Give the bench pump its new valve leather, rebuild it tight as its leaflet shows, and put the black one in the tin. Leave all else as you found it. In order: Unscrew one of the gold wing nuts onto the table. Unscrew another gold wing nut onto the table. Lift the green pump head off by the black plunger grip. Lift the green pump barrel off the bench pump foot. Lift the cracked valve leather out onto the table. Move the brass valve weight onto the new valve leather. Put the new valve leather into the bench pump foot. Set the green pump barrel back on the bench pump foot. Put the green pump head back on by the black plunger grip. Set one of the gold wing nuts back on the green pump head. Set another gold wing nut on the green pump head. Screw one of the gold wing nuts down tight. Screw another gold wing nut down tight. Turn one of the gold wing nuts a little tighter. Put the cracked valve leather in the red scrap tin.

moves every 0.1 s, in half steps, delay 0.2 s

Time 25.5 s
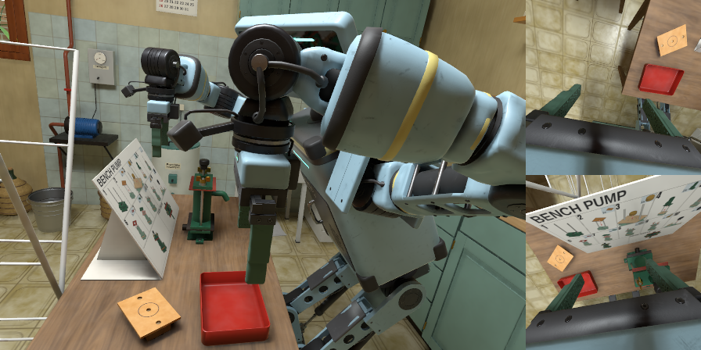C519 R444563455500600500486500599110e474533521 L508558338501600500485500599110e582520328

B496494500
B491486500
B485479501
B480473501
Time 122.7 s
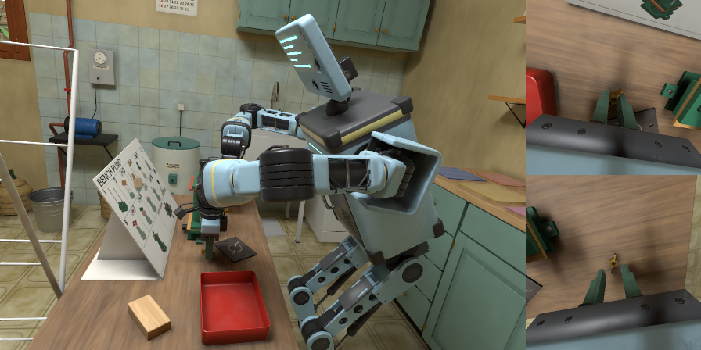C519 R485627528500600500485500599028e498554602 L482634446500600500486500599016e522547387

L493378505e516442502
L491380509e513446508
L488380514e508448517
L481388534e495452536
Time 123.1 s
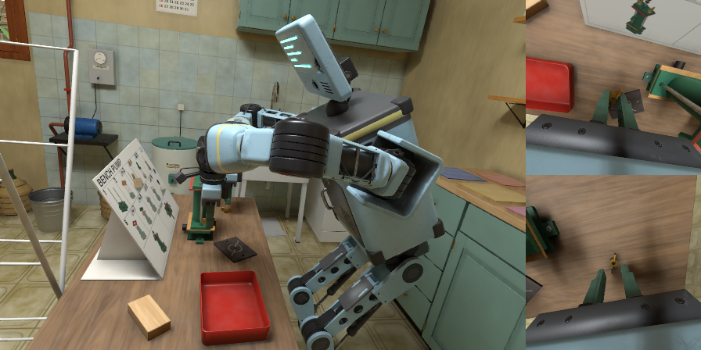C519 R485627528500600500485500599028e498554602 L480607446500600500486500599016e526534386

L475400557e481456556
L467428582e468468576
L463456596e460480591
L470486589500500500500e465494582
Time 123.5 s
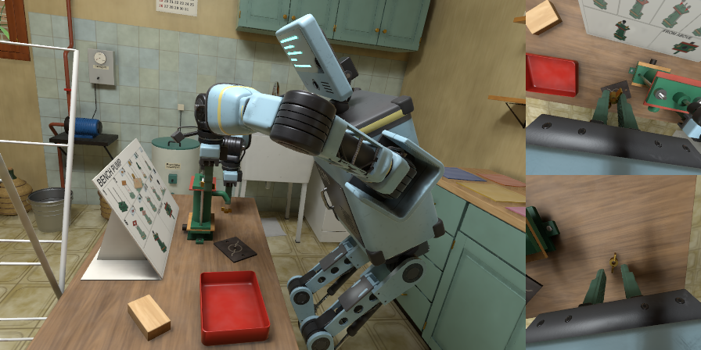C519 R485627528500600500485500599028e498554602 L477583453500600500486500599016e525524393

L483506572e474502563
L492510539
hold
L500500500
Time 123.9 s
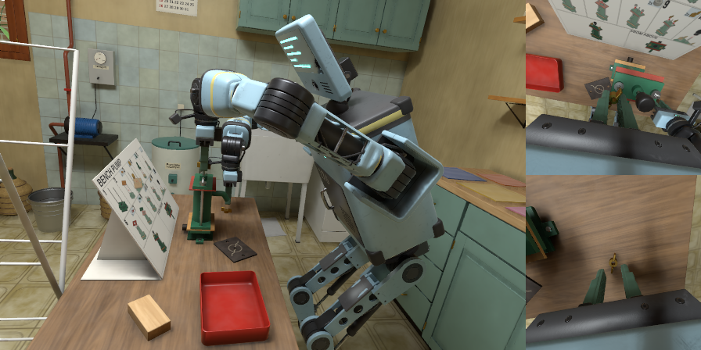C519 R485627528500600500485500599028e498555602 L471578471500600499486501599016e518522411

hold
R500504500 L500504500
R498518500 L500516498
R496534499e497510495 L500530498
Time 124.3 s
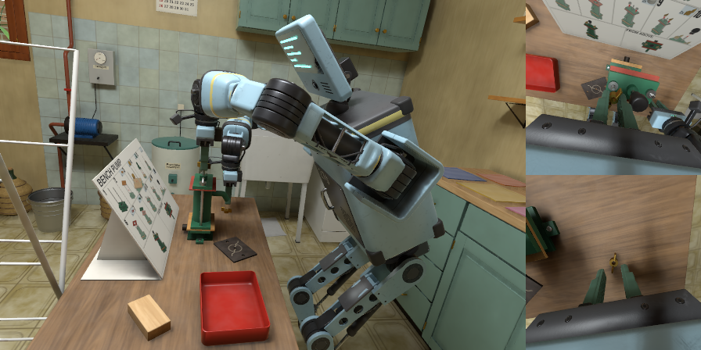C519 R485627528500600500485500599028e498554602 L470579473500600500486500599016e517522412

R496538499 L500532498
R498534500 L500526500
R500532500 L500522500
R500530500500500500472 L502520500
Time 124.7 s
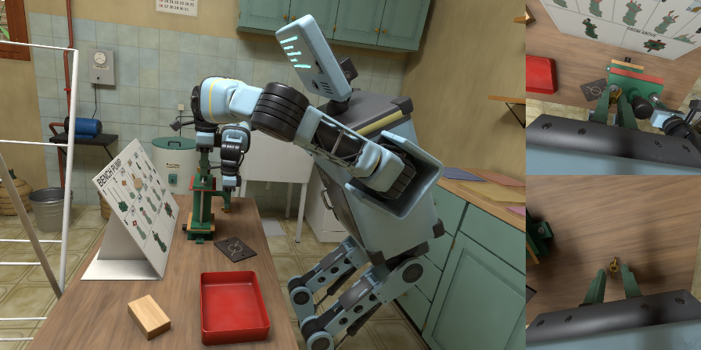C519 R485633528500600500485500599028e497557600 L470584473500600500486500599016e516524411

R500518500 L500512500
R500506500
hold
hold
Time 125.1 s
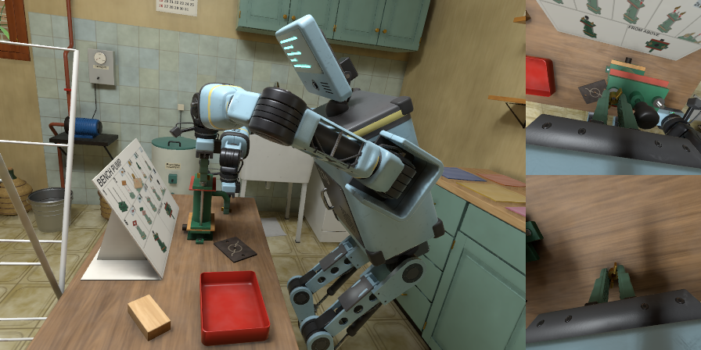C519 R485638528500600500485500599016e497560600 L470587473500600500486500599016e515526411

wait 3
R500498500
R500474500
R498442502
R493412507
R484392514e513442518
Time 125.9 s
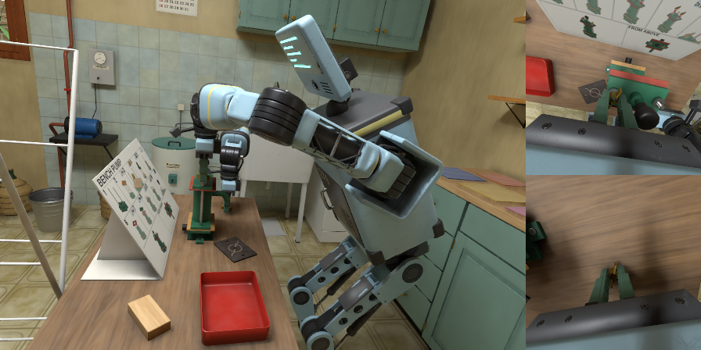C519 R485635528500600500485500599016e497559600 L470587473500600500486500599016e515526411

R474386522e517440521
R465390529e521450521
R463392533e521456521
R460390534e521456519
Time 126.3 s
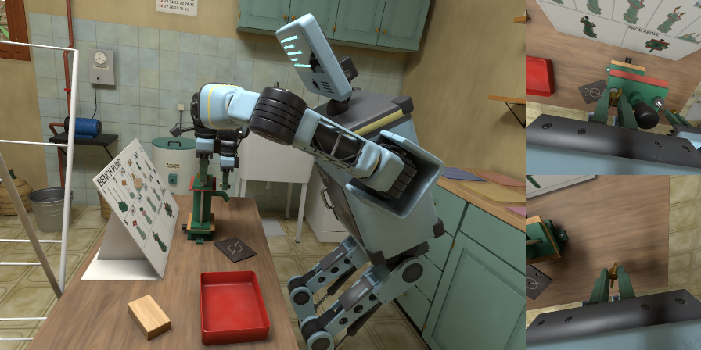C519 R480612531500600500485500599016e500548604 L470588473500600500486500599016e516526411

R462392535e517462511
R463394533e515460506
R465408529
R472428522
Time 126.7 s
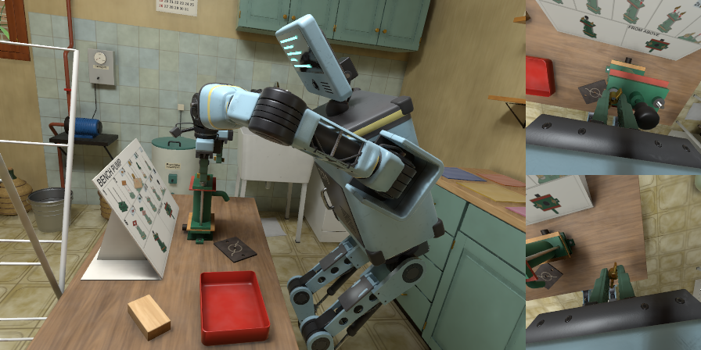C519 R472589539500600499485501599016e504539608 L470587473500600500486500599016e515526411

R484458514
R495486505
hold
hold
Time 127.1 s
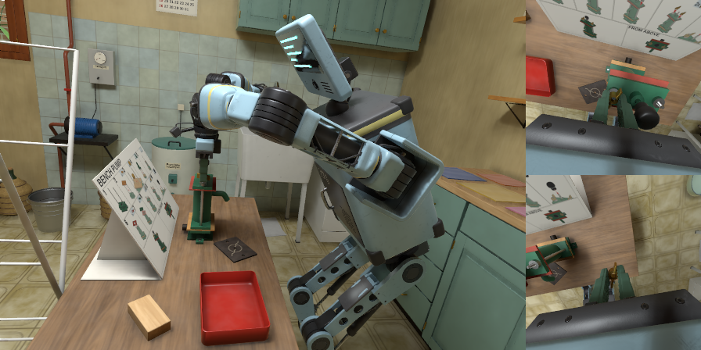C519 R467576543500600500485500599016e506533608 L470587473500600500486500599016e515526411

hold
hold
hold
R498502500
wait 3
L500502500
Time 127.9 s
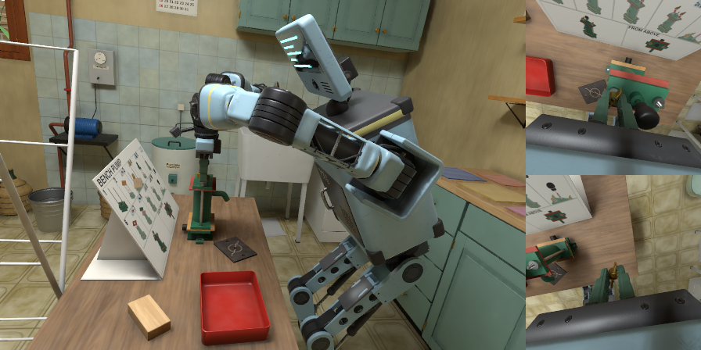C519 R467576543500600500485500599016e506533608 L470587473500600500486500599016e515526411

L500504500500500500510
L500500498500500500509
L499496496500500500515
L499496494
L503498492500500500509
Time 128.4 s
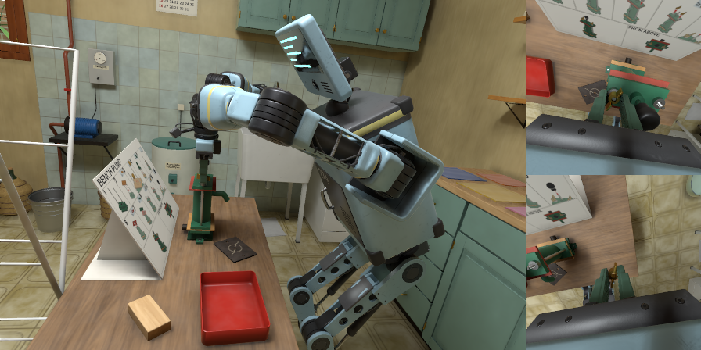C519 R467576543500600500485500599016e506533608 L470588473500600500486500599025e515526411

L515500492
L528500490
L527500484
L520500477
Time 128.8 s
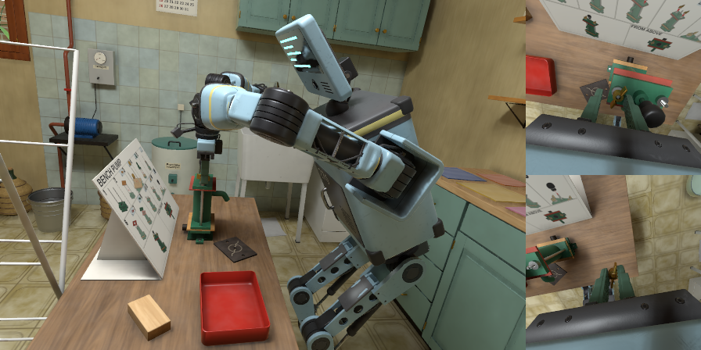C519 R467576543500600500485500599016e506533608 L472587471500600500486500599038e516526409

L507500467e511494479
L495500465
L482500475
L470500483
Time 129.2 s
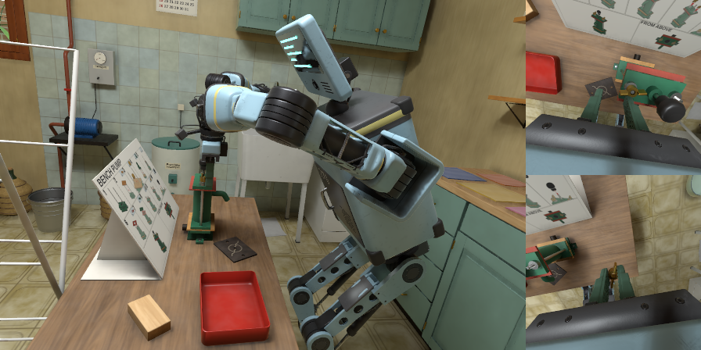C519 R467576543500600500485500599016e506534608 L475587466500600500486500599038e519525403

L465502493
L464502501
L472500514
L482500526
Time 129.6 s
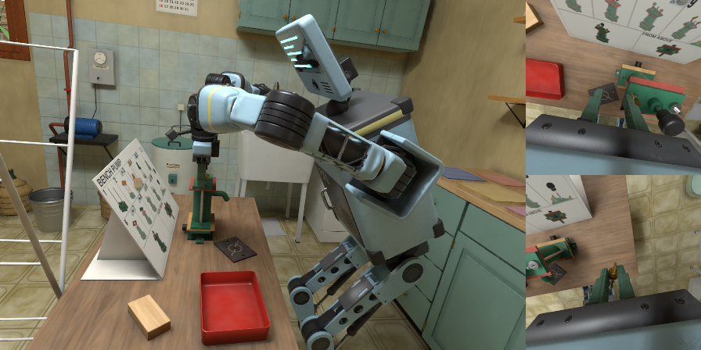C519 R467576543500600500485500599016e506534608 L469587463500600500486500599038e519526403

L493500531
L503500531
L518500527e500488512
L532500519
